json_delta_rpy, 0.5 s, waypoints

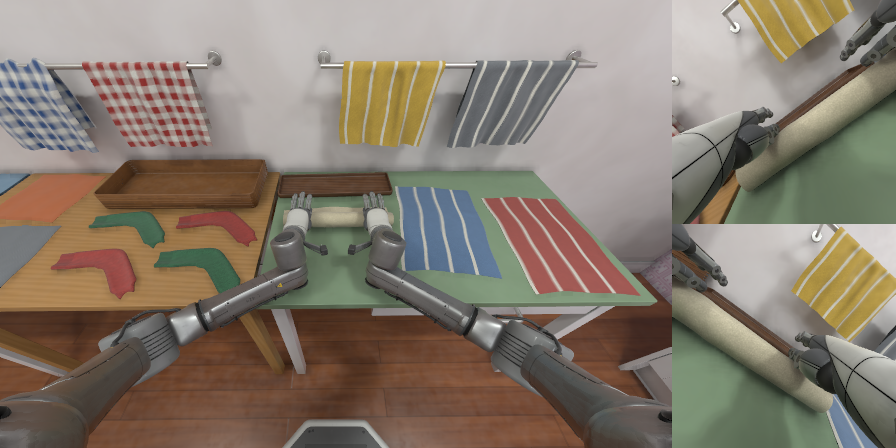R 715 -110 810, 47 0 -88, 88 0 47, 40, tips 30 104 102, 29 155 105, 5 166 110, -19 157 105. L 717 101 809, 48 0 -88, -88 0 -48, 40, tips 30 -104 101, 29 -155 105, 4 -166 110, -19 -157 105. Base. Head 0 46. Camera 135 0 1427, 70 0 -72, 0 -100 0

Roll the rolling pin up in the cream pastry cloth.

{"right": {"position": {"x": 0.0, "y": 0.0, "z": -8.2}, "rotation": {"roll": 0.0, "pitch": 0.2, "yaw": 0.0}, "grip": 0.38, "thumb": {"thumb_x": 0.2, "thumb_y": -0.1, "thumb_z": 0.0}, "index": {"index_x": -0.1, "index_y": 0.0, "index_z": 0.0}, "middle": {"middle_x": 0.1, "middle_y": 0.1, "middle_z": -0.1}, "ring": {"ring_x": -0.2, "ring_y": -0.1, "ring_z": 0.2}}, "left": {"position": {"x": 0.1, "y": 0.0, "z": -7.7}, "rotation": {"roll": 0.0, "pitch": 0.2, "yaw": 0.0}, "thumb": {"thumb_x": 0.2, "thumb_y": 0.1, "thumb_z": 0.0}, "index": {"index_x": -0.1, "index_y": -0.6, "index_z": 0.6}, "middle": {"middle_x": -0.1, "middle_y": -0.1, "middle_z": -0.1}, "ring": {"ring_x": 0.4, "ring_y": 0.1, "ring_z": 0.4}}, "base": {"forward": 0.5, "left": 0.0, "turn_left": 0.0}}
